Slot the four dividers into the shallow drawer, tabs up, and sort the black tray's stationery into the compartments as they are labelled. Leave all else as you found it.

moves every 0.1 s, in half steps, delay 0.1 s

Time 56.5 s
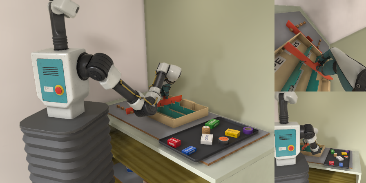C517 R535644695515597521444490583000t515539625i524553626m506554626r490543556l478542551e501626606

R496502496503500497500
hold
R496500499
R496500499
hold
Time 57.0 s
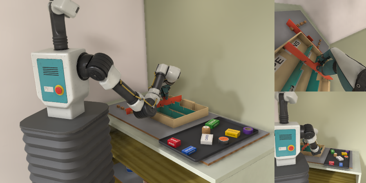C517 R535644695516596523444490582000t514539625i524553626m506554626r490543556l478542551e501627605

hold
Rt504523491i497488495m499490495r500500501l500499501
Rt506536481i495481491m499483491
R497500497t507542474i495478488m499480487
R496504499i494477488m499479487r500500499l501501500
R496508499
R496510499t508541475l500501499
R497512497
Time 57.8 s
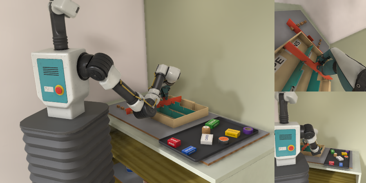C517 R535646695516596523444490582000t514541624i524552626m506554625r490543556l478542551e500627604

R496514499
R494514497
R494514497
R493514496
R493516496
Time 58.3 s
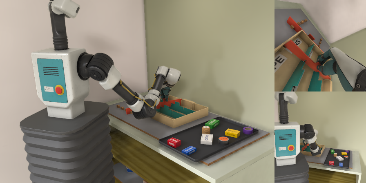C517 R535648695516596523444490583000t514541624i524552626m506554626r490543556l478542551e500628604

R493520496
R493524496
R494530494
R494534494
R496538496
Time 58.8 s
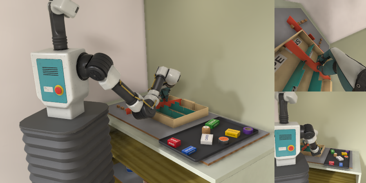C517 R535648695517596524444489582000t513541624i524552626m506554626r490543556l478542551e500628604

R494542497
R494546497
R496550496
R501500504500500500500
hold
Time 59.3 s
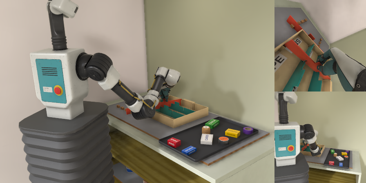C517 R535648695517595525445488582000t513541624i523552625m506554625r490543556l478542551e500628604

hold
hold
hold
hold
hold
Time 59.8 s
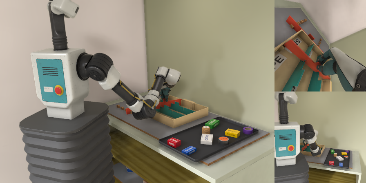C517 R535648695517595525445488582000t514541624i524552626m506554626r490543556l478542551e500628604

R500500503t506541475i494478489
R503498503503498500500
R501498501506498497500
R499498499508500491500
R496498499508500489500
R496498499508500489500
R494498497507500490500
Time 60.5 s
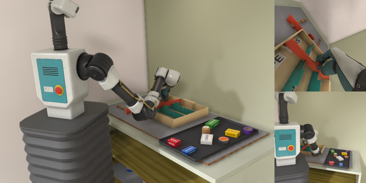C517 R535648695520594529444487582000t514541624i524553626m507554626r490543556l478542551e499630601

R494500497506500491500
R496504499
R496508499503500497500
R496512499
R496516499
